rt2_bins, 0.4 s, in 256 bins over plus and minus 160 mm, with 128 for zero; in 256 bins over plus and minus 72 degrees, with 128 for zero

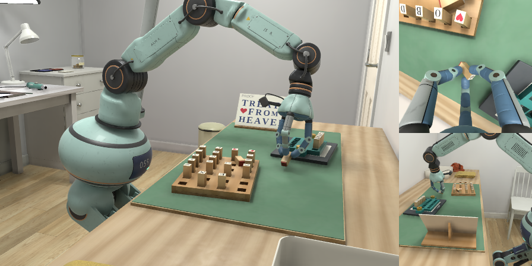R 557 -194 57, -8 -35 -93, 22 91 -36, 16, tips 0 -15 147, 15 8 147, -14 8 147. Base. Camera 652 -1195 345, -31 92 -24, 94 33 3

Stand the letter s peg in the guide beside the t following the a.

0 127 125 129 154 121 126 252 128 128 128 128 128 128 129 127 127 128 128 128
